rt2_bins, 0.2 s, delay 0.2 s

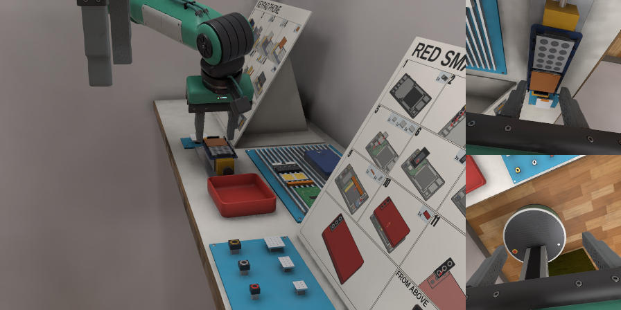R 368 -146 256, 0 0 -100, 0 -100 0, 110. L 467 267 53, -9 45 -89, -98 -19 0, 47. Camera 482 -724 356, 2 94 -33, 100 -2 0

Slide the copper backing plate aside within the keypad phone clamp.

0 128 128 128 128 128 128 0 128 128 128 128 128 128 145
